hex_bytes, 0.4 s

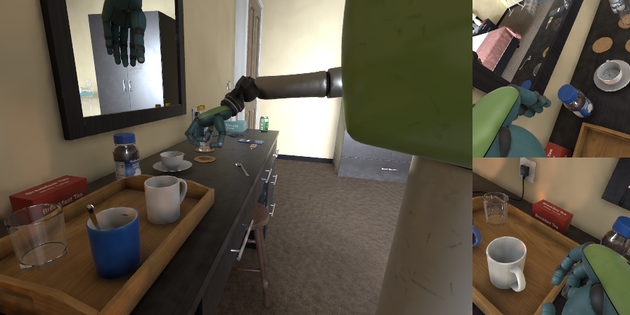R -83 167 648, -7 91 -42, -99 -10 -5, 12, tips 17 28 107, 18 67 108, 6 44 74, -10 40 66, -21 39 60. L -233 -54 594, 0 100 0, 54 0 -84, 96, tips 15 12 123, 21 -106 124, 4 -106 125, -13 -107 122, -28 -104 102. Camera 324, 1 28 96, 100 -3 0

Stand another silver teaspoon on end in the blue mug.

4005D86F884D5B7775DF1800800800800800800800800800800800800800800800800800800800800800000800800800800800800800800800800800800800800800
